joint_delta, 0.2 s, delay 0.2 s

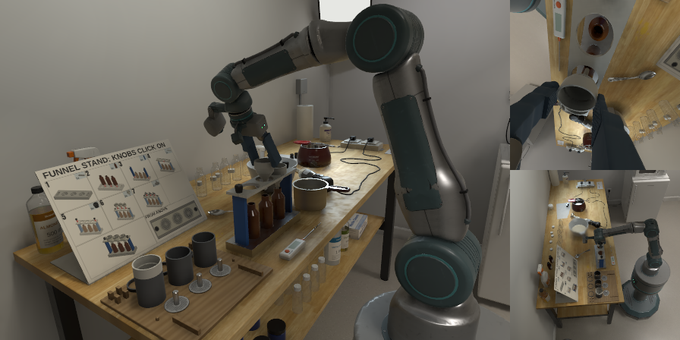R joints 8 12 94 -27 72 93, 522 -177 228, 0 -43 -90, 100 -4 2, 57. Torso joints 107. Base. Camera 29 628 484, 50 -81 -29, -86 -52 -4

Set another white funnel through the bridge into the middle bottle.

R495503509490492512492 B500500500
